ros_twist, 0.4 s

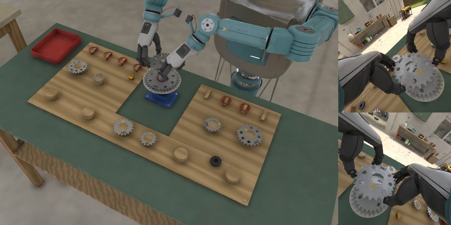R 559 -201 185, -2 21 -98, 100 3 -1, 56, tips 15 11 125, 24 82 126, 6 82 125. L 568 -102 184, -5 -22 -97, -98 19 1, 55, tips 14 -11 124, 24 -82 125, 6 -81 125. Base. Camera 1215 359 960, -50 -36 -79, -61 80 2

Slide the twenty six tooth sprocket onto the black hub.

right_twist: {linear: {x: 0.000, y: 0.000, z: 0.000}, angular: {x: 0.00, y: 0.00, z: 0.00}}
right_gripper: {position: 0.054}
right_thumb: {thumb_x: -0.003, thumb_y: 0.000, thumb_z: -0.003}
right_index: {index_x: 0.000, index_y: 0.000, index_z: 0.000}
right_middle: {middle_x: 0.000, middle_y: 0.000, middle_z: 0.000}
left_twist: {linear: {x: 0.000, y: 0.000, z: 0.000}, angular: {x: 0.00, y: 0.00, z: 0.00}}
left_gripper: {position: 0.054}
left_thumb: {thumb_x: 0.000, thumb_y: 0.003, thumb_z: 0.000}
left_index: {index_x: 0.000, index_y: 0.000, index_z: 0.000}
left_middle: {middle_x: 0.000, middle_y: 0.000, middle_z: 0.000}
cmd_vel: {linear: {x: 0.003, y: -0.009}, angular: {z: -0.001}}
